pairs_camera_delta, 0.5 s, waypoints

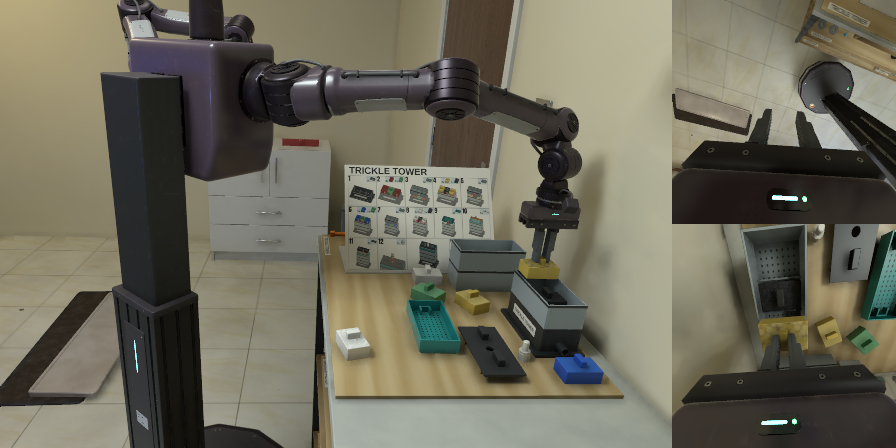R 452 72 1098, -5 94 33, -100 -3 -7, 11. L -277 -292 1521, -5 94 34, 30 34 -89, 34. Base. Camera 584, 5 -94 -34

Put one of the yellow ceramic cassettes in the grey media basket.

R: position x=-1 y=+41 z=+15 rotation rx=-0.1 ry=+0.1 rz=+0.0 grip=-11 | L: position x=+0 y=+0 z=+0 rotation rx=-0.2 ry=-0.4 rz=-0.2 | base forward=+0 left=+0 turn_left=+0.0
